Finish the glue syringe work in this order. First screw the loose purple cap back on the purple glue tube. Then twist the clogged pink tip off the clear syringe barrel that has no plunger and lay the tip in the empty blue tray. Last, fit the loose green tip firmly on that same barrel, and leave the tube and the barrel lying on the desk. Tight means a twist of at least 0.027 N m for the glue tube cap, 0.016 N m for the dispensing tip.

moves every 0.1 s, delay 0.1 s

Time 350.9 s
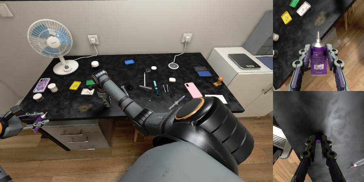C548 R456663366501600500525500597012e512619308 L391630318525573563570531436034e433615229

R491470494499488504500
R481470490498476509500
R473475485498465513500
R467479481499457516500
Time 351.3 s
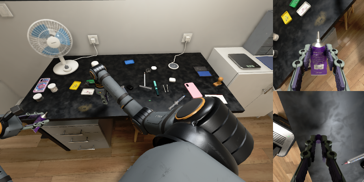C548 R451653364494600498506502600012e511617310 L391630318525573563570531436034e433615229

R465480479500453518500
R465480478502452519500
R465478478504452521500
R466476477506453522500
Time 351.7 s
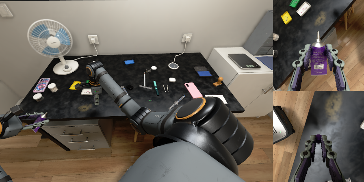C548 R440647358478597491457499590012e509617309 L391630318525573563570531436034e433615229

R467475477508454523500
R469473476510455524500
R471471476511456525500
R472469476513457527500
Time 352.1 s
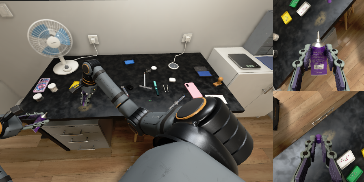C548 R427637348458588480416470545012e506616308 L391630318525573563570531436034e433615229

R473468475514458528500
R475466475515459529500
R477465475517461529500
R478466475517464530500
